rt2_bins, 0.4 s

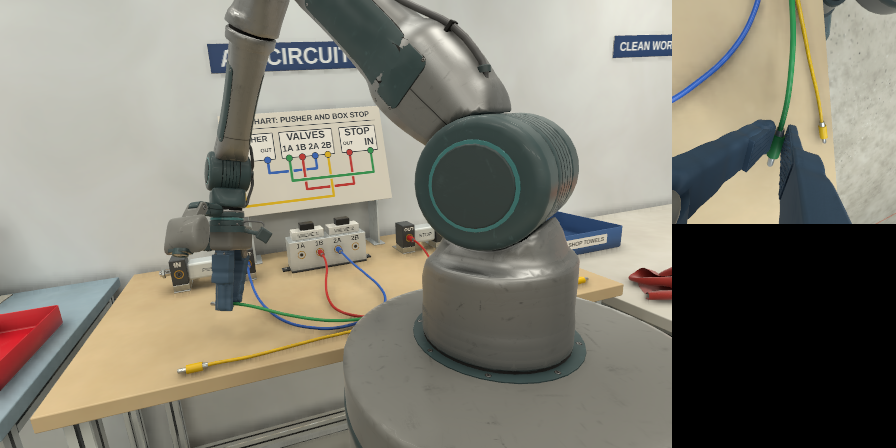R 320 376 934, -27 9 -96, -91 30 29, 12. Base. Camera -332 178 1230, 97 -3 -24, -5 -100 -8

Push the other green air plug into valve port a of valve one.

0 199 88 141 124 118 50 254 128 128 128
